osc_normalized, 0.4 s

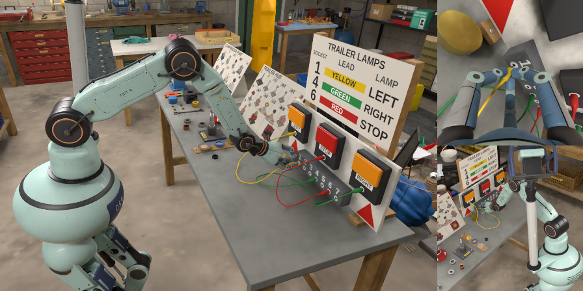R 692 196 880, 79 28 -54, 55 -73 42, 10, tips 0 -14 146, 9 5 145, -12 7 147. Base. Camera 430 -835 1545, -2 87 -50, 100 2 1

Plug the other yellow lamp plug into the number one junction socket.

[0.035, 0.012, 0.002, 0.000, 0.000, 0.000, 1.00, 0.000, 0.000, 0.000, 0.000, 0.000, 0.000, 0.000, 0.000, 0.000, 0.000, 0.000, 0.000]
